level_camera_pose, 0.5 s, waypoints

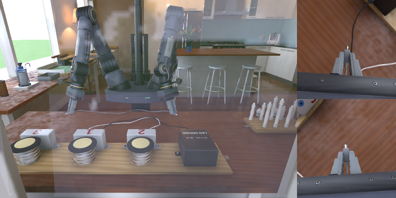R -413 393 873, -27 92 -27, -72 0 70, 12. L 127 395 862, 26 92 -30, -75 0 -66, 12. Base. Camera 482, 0 35 94, 100 1 0
R397598468473592473428500570012 L532599465526592470425500434012 B500500500

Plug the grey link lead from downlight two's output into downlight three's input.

R392601443494592462401500516000 L492599442504592461401500489000
